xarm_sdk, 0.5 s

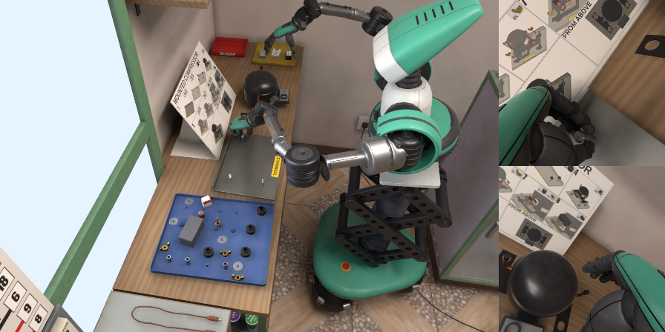R 523 -296 1042, -1 0 -100, 100 0 -1, 96, tips 15 -12 123, 21 106 124, 4 106 125, -13 107 122, -28 104 102. L 599 18 836, 1 0 -100, -95 30 -1, 4, tips 15 -37 124, 24 -56 126, 6 -54 125, -10 -42 59, -21 -41 54. Base. Camera 288 1082 1848, 18 -66 -73, -97 -26 0
right.set_servo_cartesian([523.2, -296.3, 1041.8, -179.7, -0.1, 90.0])
right.set_gripper_position(850)
right.move_thumb(15.0, -12.1, 123.0)
right.move_index(21.1, 105.7, 124.2)
right.move_middle(4.0, 106.4, 125.3)
right.move_ring(-12.5, 106.8, 121.6)
right.move_little(-28.2, 104.4, 102.2)
left.set_servo_cartesian([599.3, 18.1, 835.8, -179.2, 0.3, -107.7])
left.set_gripper_position(32)
left.move_thumb(14.7, -36.5, 124.0)
left.move_index(24.3, -55.9, 125.7)
left.move_middle(5.8, -54.5, 125.2)
left.move_ring(-10.1, -41.5, 58.8)
left.move_little(-21.4, -41.0, 53.6)
base.move(0.0, 0.0, 0.0)

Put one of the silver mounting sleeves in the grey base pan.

right.set_servo_cartesian([522.8, -296.3, 1041.7, -179.7, -0.1, 90.0])
right.move_thumb(14.9, -12.0, 123.1)
right.move_index(21.1, 105.6, 124.2)
right.move_middle(3.9, 106.3, 125.3)
right.move_ring(-12.6, 106.7, 121.6)
right.move_little(-28.2, 104.3, 102.2)
left.set_servo_cartesian([599.3, 18.2, 834.4, -179.2, 0.3, -107.6])
left.set_gripper_position(0)
left.move_thumb(15.5, -41.7, 122.5)
left.move_index(23.4, -52.0, 124.4)
left.move_middle(6.3, -51.9, 123.7)
left.move_ring(-10.1, -42.5, 57.7)
left.move_little(-21.4, -41.0, 52.6)
